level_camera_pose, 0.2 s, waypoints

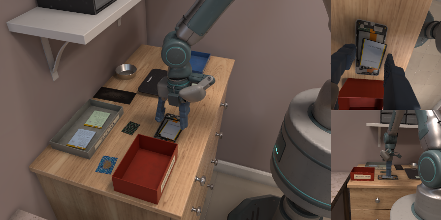R 51 586 643, 9 100 -4, 90 -10 -43, 66. Camera 1479, 0 64 77, 100 0 0
R513647411509600496590490457066

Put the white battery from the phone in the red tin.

R512650411509600496590490457066
